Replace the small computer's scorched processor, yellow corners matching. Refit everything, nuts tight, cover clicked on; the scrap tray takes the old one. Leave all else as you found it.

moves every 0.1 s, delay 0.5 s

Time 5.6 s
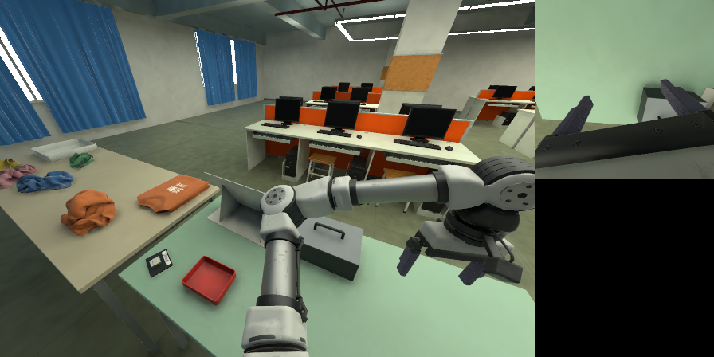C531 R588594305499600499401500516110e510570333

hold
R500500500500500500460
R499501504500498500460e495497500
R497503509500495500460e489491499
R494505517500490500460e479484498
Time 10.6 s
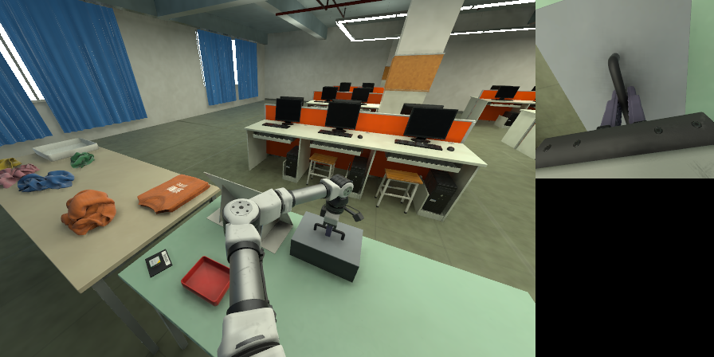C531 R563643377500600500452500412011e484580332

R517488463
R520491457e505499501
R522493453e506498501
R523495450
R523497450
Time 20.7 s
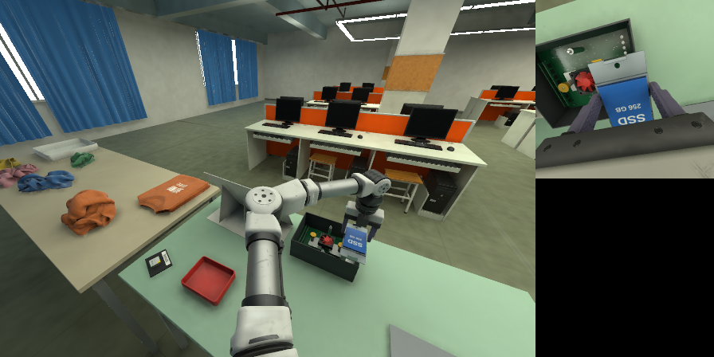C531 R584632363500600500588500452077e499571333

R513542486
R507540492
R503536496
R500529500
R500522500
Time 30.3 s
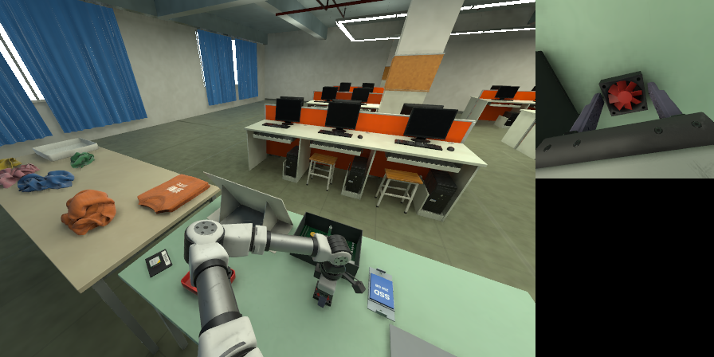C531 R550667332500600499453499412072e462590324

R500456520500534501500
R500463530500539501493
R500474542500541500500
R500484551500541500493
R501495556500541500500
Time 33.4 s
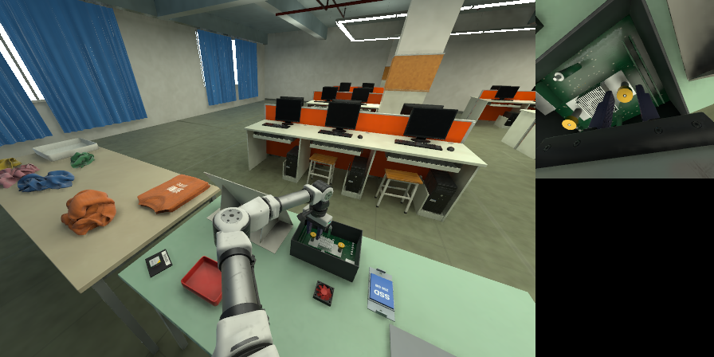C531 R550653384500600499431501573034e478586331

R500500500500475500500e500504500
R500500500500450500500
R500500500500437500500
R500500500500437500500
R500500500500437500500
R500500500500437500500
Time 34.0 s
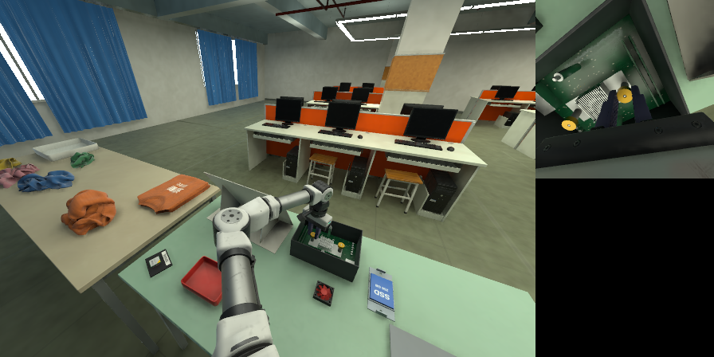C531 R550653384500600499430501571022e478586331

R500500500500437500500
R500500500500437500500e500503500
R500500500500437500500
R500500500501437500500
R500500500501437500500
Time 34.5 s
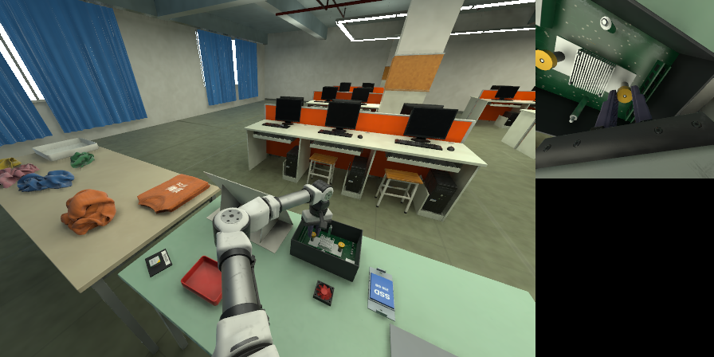C531 R550653384500600499405500470022e478586331

R500500500500437500500
R500500500500437500500
R500500500500437500500
R500500500500437500500e499505499
R500500500500437500500
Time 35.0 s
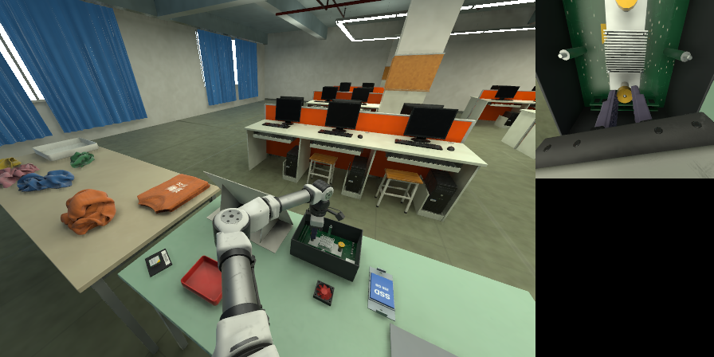C531 R550652384500600499486499401022e478586331

R500500500501437500500
R500500500501437500500
R500500500500437500500
R500500500500437499500
R500500500500437499500
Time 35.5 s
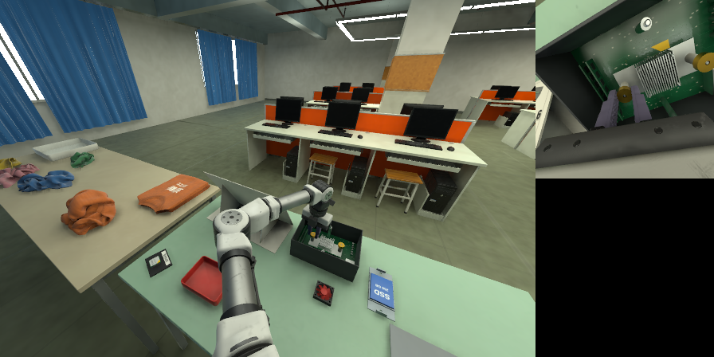C531 R550653384500600499583499444022e478588331

R500500500500439500510
R500500500500450500509
R500500500500468500500
R500501500500505500500
R500500500500540500500
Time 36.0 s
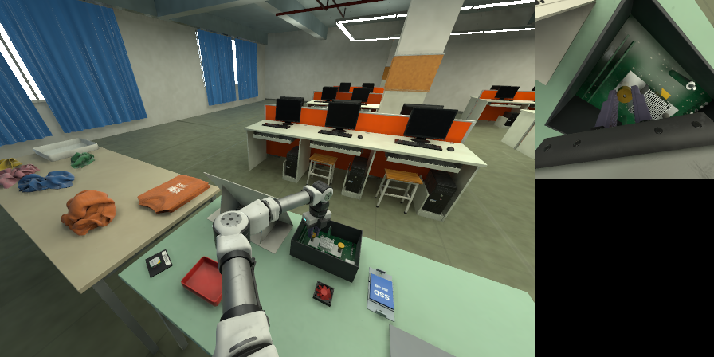C531 R550653384500600499591500541022e478588330

R500500500500559500500
R500500500500563500500
R500500500500563500500
R500500500500563500500
R500500500500563500500e500503500
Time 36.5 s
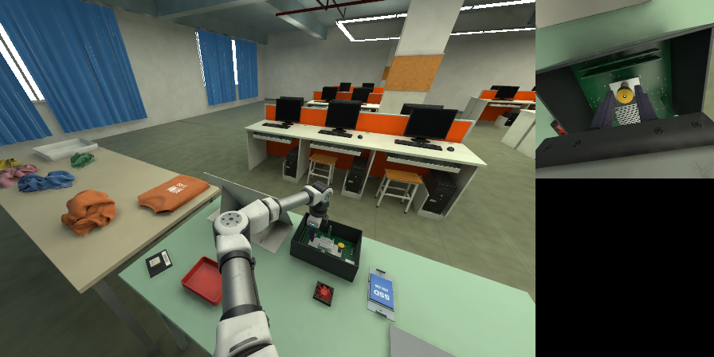C531 R550654384500600499556501583031e478589330

R500500500500563500500
R500500500500563500500
R500500500500563500500
R500500500500563500500
R500500500500563500500
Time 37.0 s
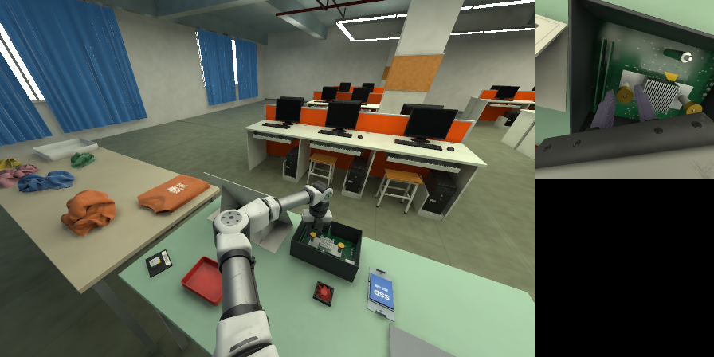C531 R550653384500600499599500486031e478587331

R500500500500563500500
R500500500500563500500
R500500500500563500500
R500500500500563500500
R500500500500563500500e500502500
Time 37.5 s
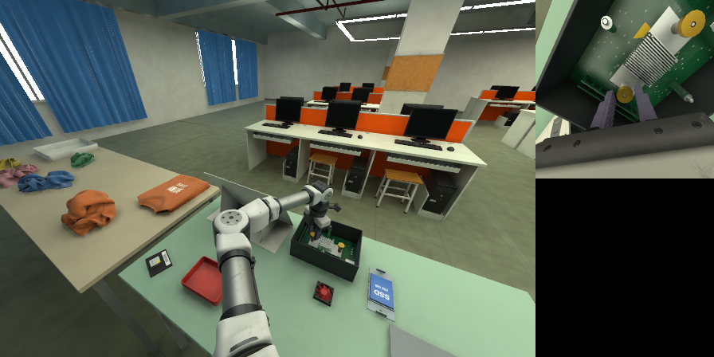C531 R550653384500600499530499405031e478587331

R500500500500563501500
R500500500500563501500
R500500500500563500500
R500500500500563500500
R500500500500561500469
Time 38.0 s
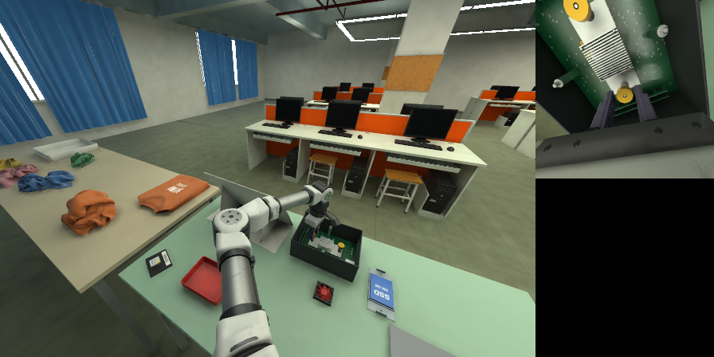C531 R550653384500600499427500431031e478586331

R500500500500550500500
R500500500500536500500
R500500500500519500500
R500500500500507500500
hold
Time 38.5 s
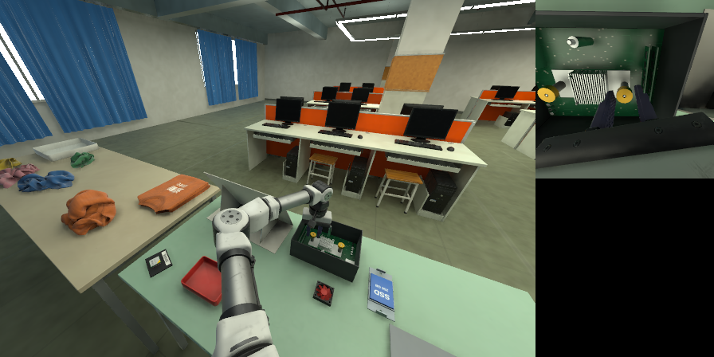C531 R550653384500600499403500525031e478586331

hold
hold
hold
R500500500500475500500
R500500500500450500500e500503500
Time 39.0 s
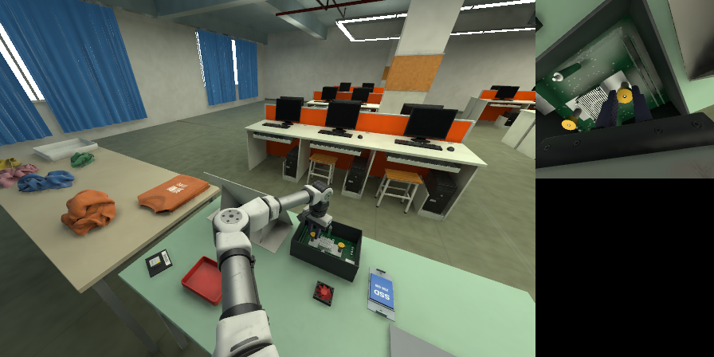C531 R550653384500600499431501573023e478586331

R500500500500438500500
R500500500500437500500
R500500500500437500500
R500500500500437500500
R500500500500437500500
R500500500500437500500
R500500500500437500500e500503500
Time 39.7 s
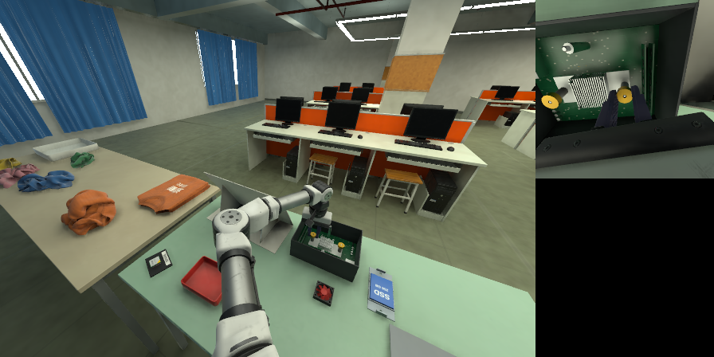C531 R550653384500600499403501525022e478587331

R500500500500437500500
R500500500500437500500
R500500500500437500500
R500500500500437500500
R500500500500437500500
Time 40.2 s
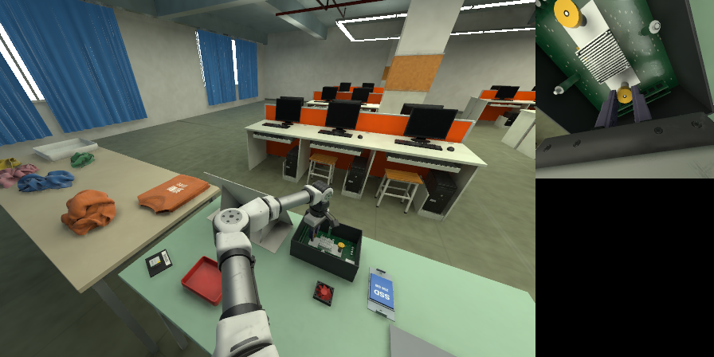C531 R550653384500600499436499423022e478586331

R500500500500437500500e499504499
R500500500500437500500
R500500500500437500500
R500500500501437500500
R500500500501437500500
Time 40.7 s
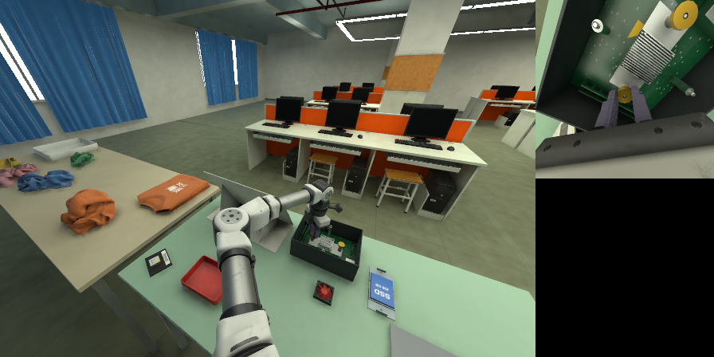C531 R550652384500600499541499409022e478586331

R500500500500437500500
R500500500500437500500
R500500500500439500510
R500500500500450500509
R500500500500468500500
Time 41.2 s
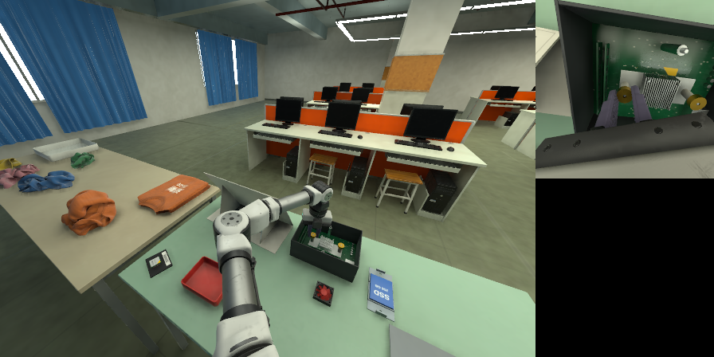C531 R550654384500600499599500486022e478588331

R500500500500505500500
R500500500500540500500
R500500500500559500500
R500500500500563500500
R500500500500563500500e500503500
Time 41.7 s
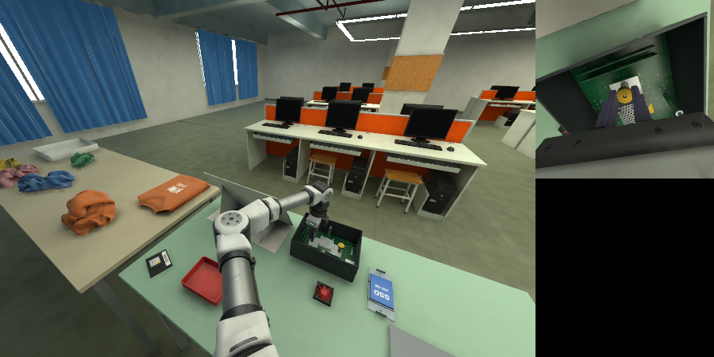C531 R550653384500600499558501582022e478588331

R500500500500563500500
R500501500500563500500
R500500500500563500500
R500500500500563500500
R500500500500563500500
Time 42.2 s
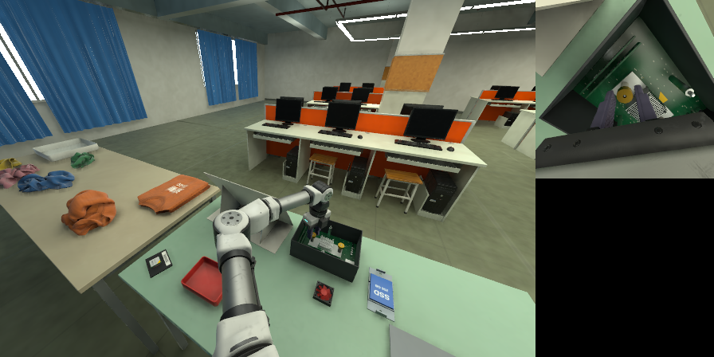C531 R550653384500600499586501551031e478588331

R500500500500563500500
R500500500500563500500
R500500500500563500500
R500500500500563500500
R500500500500563500500e500504500
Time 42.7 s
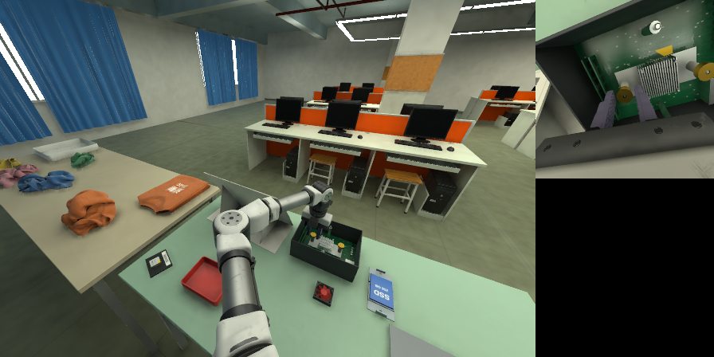C531 R550653384500600499577500436031e478588331

R500500500500563501500
R500500500500563501500
R500500500500563500500
R500500500500563500500
R500500500500563500500
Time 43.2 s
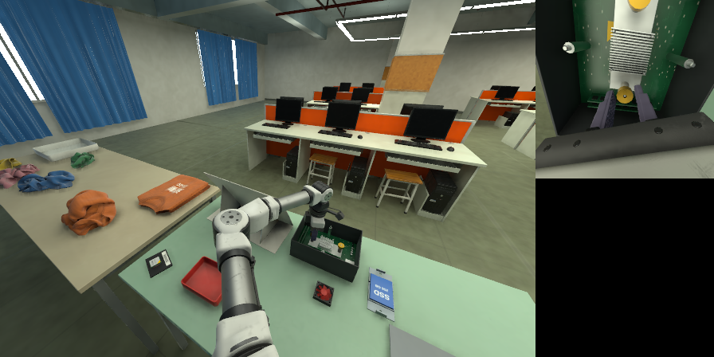C531 R550654384500600499475500403031e478587331

R500500500500563501500
R500500500500561501469
R500500500500550500500
R500500500500536500500
R500500500500519500500
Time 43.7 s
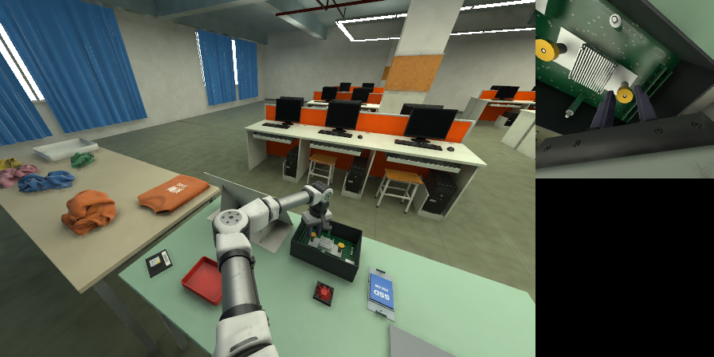C531 R550653384500600499405500470031e477587331

R500500500500507500500
hold
hold
hold
hold
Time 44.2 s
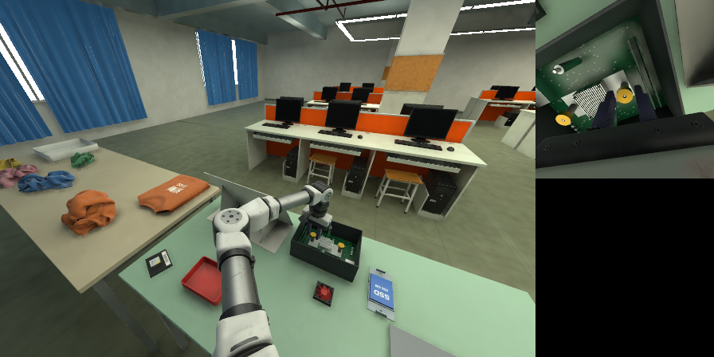C531 R550653384500600499423501564031e478586331

R500500500500475500500
R500500500500450500500e500503500
R500500500500438500500
R500500500500438500500
R500500500500437500500
R500500500500437500500
R500500500500437500500
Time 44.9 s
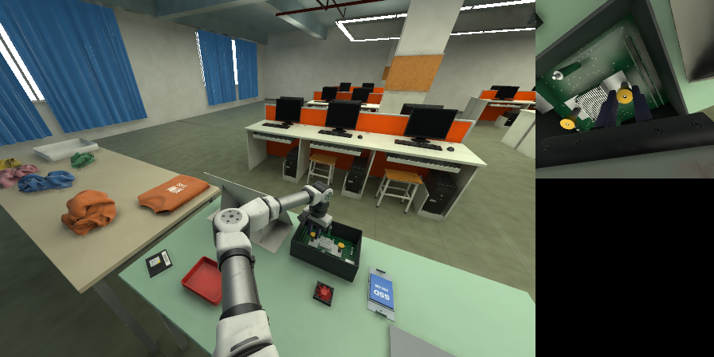C531 R550654384500600499429501571023e478586331

R500500500500437500500e499504499
R500500500500437500500
R500500500500437500500
R500500500500437500500
R500500500501437500500
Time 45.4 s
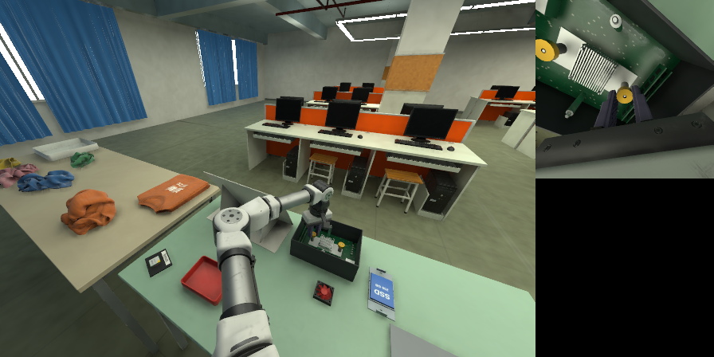C531 R550653384500600499409499459023e478586331

R500500500501437500500
R500500500501437500500
R500500500500437500500
R500500500501437500500
R500500500501437500500
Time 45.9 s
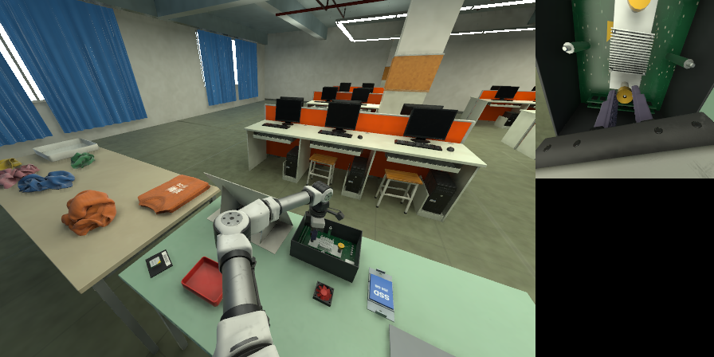C531 R550654384500600499497499400023e478588331

R500500500500437500500
R500500500500437500500
R500500500500439500510
R500500500500450500507
R500500500500468500500
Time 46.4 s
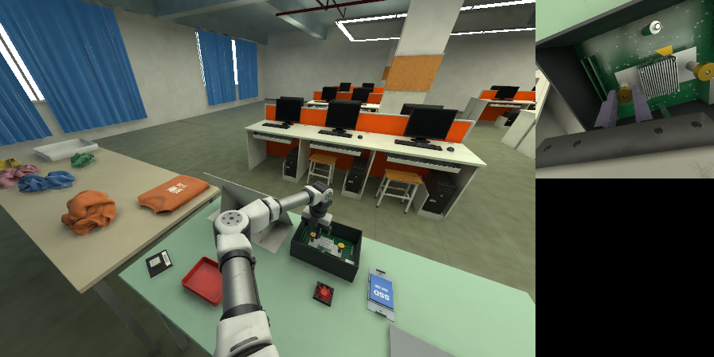C531 R550654384500600499583499445023e478588331

R500500500500505500500
R500500500500540500500e500504500
R500500500500559500500
R500501500500563500500
R500500500500563500500
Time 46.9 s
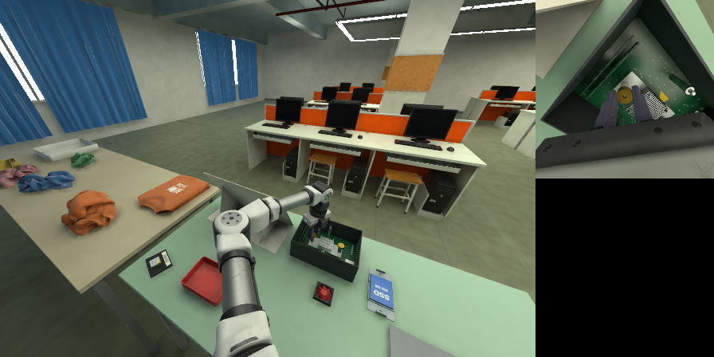C531 R550654384500600499584501555023e478588331

R500500500500563500500
R500500500500563500500
R500500500500563500500
R500500500500563500500
R500500500500563500500
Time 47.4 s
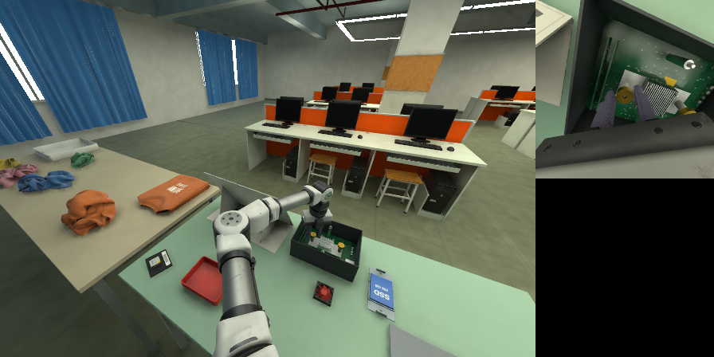C531 R550653384500600499600500497030e478588330

R500500500500563500500
R500500500500563500500e500503500
R500500500500563500500
R500500500500563500500
R500500500500563501500
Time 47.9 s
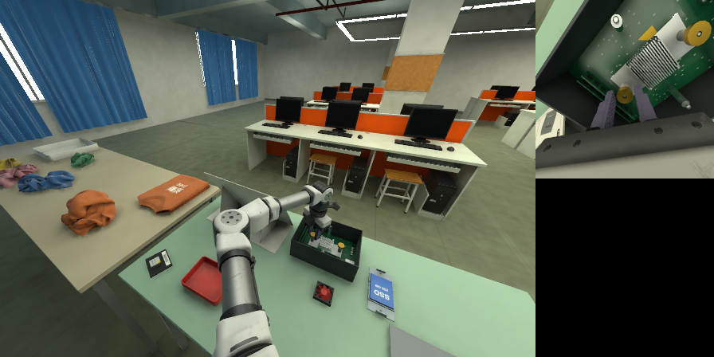C531 R550653384500600499541499409030e478587331

R500500500500563501500
R500500500500563500500
R500500500500563500500
R500500500500563500500
R500500500500561500469
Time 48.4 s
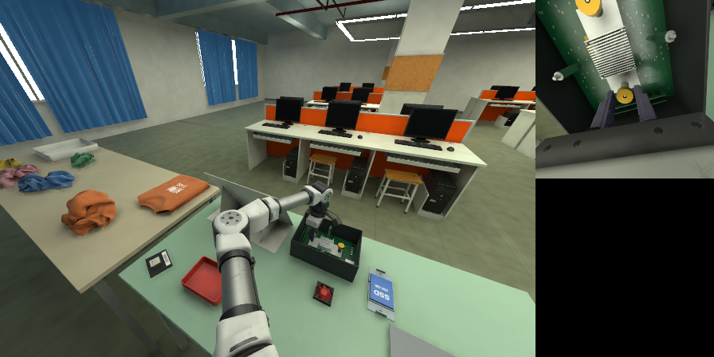C531 R550654384501600499435500424030e477587330

R500500500500550500500e500504500
R500500500500536501500
R500500500500519500500
R500500500500507500500
hold
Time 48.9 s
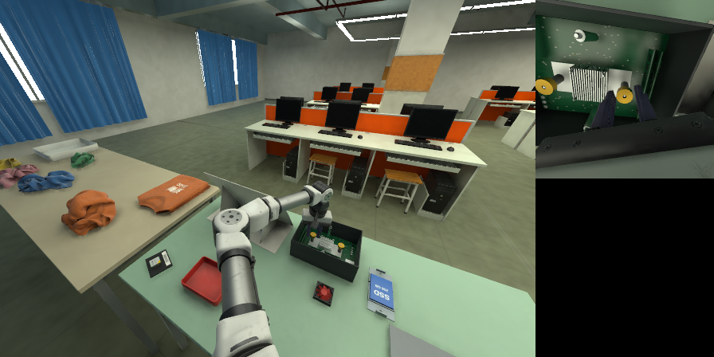C531 R550654384500600499403500525030e478587331

hold
hold
hold
R500500500500475500500
R500500500500450500500
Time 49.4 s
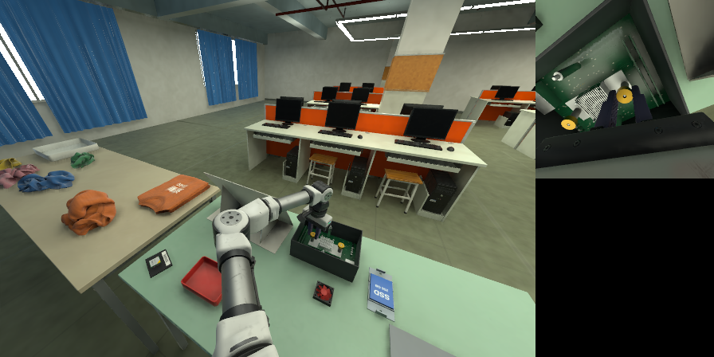C531 R550653384500600499431501572023e478587331

R500499500500438500500
R500499500500438500500
R500499500500437500500
R500499500500437500500
R500499500500437500500
R500498500500437500500
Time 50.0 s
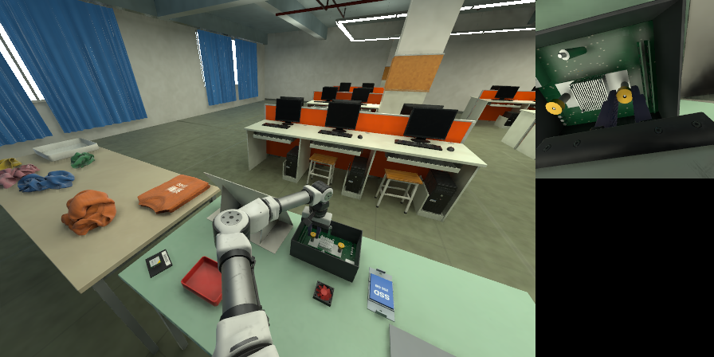C531 R550653384500600499406500535022e478587331

R500498500500437500500
R500498500500437500500
R500498500500437500500e500502500
R500498500500437500500
R500498500500437500500
